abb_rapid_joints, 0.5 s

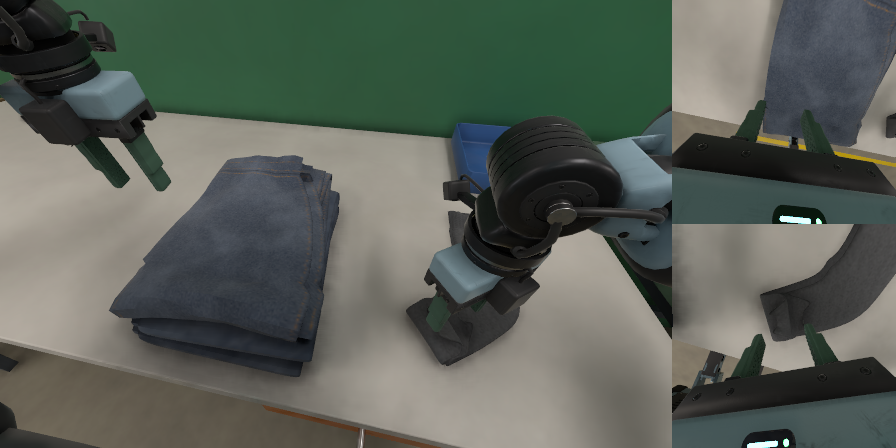R joints 134 34 -94 121 -80 87 51, 416 -110 896, 0 0 -100, 56 -83 0, 56. L joints 137 61 -76 112 -77 108 55, 462 313 1019, 8 -2 -100, 3 -100 2, 50. Torso joints 323. Base. Head 10 45. Camera 221 14 1225, 70 12 -71, 17 -98 0
T_ROB_R: MoveAbsJ [134.2,34.2,-93.8,120.5,-80.2,87.4,51.4], vmax, fine, tool0;
T_ROB_R: g_MoveTo 55.7;
T_ROB_L: MoveAbsJ [136.6,61.4,-76.2,111.6,-76.6,107.7,54.7], vmax, fine, tool0;
T_ROB_L: g_MoveTo 49.6;
Set_torso [322.5];
Set_base [0.0,0.0,0.0];
Set_head [10.0,45.1];

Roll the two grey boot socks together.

T_ROB_R: MoveAbsJ [138.1,24.6,-98.2,122.3,-84.1,91.0,61.9], vmax, fine, tool0;
T_ROB_R: g_MoveTo 59.7;
T_ROB_L: MoveAbsJ [136.9,61.3,-76.1,111.5,-76.4,107.9,54.8], vmax, fine, tool0;
Set_torso [320.7];
Set_base [0.0,-0.2,0.0];
Set_head [9.9,45.1];
